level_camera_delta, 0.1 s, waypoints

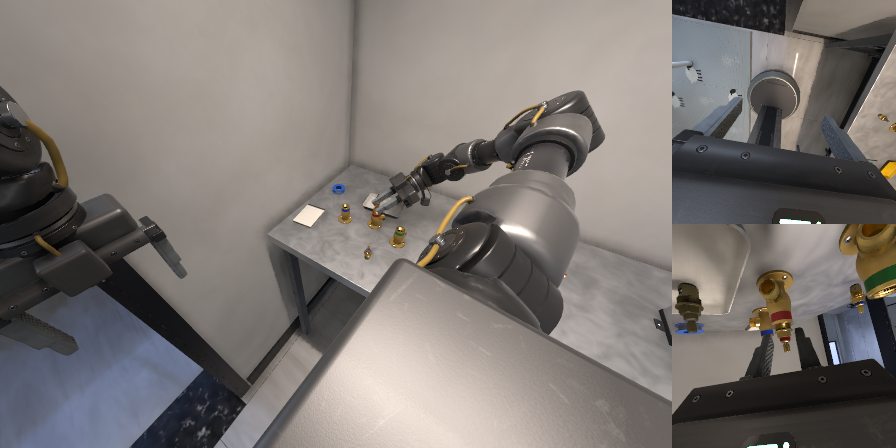R 137 499 605, -81 57 -16, 20 1 -98, 31. L -251 265 142, 0 100 0, 62 0 79, 110. Camera 580, 0 69 72, 100 0 0

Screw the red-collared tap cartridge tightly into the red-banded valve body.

R501500499506500468499 L499500500500500500500
